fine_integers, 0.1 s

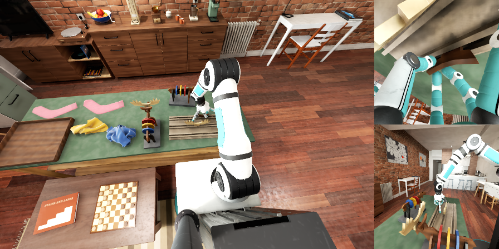R 615 -44 57, -2 -36 -93, 100 -5 -1, 17, tips 0 -15 147, 113 -36 129, 10 14 147, -10 14 147, -112 -36 129. Camera 42 179 896, 51 -6 -86, -11 -99 0
61489,-4436,5725,20766,19766,-3924,1684,0,-1511,14683,11282,-3640,12915,991,1378,14671,-991,1403,14682,-11223,-3617,12949

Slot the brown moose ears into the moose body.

61489,-4419,5305,20757,19767,-3899,778,0,-1015,14683,11290,-3643,12906,692,979,14669,-692,905,14681,-11246,-3618,12930
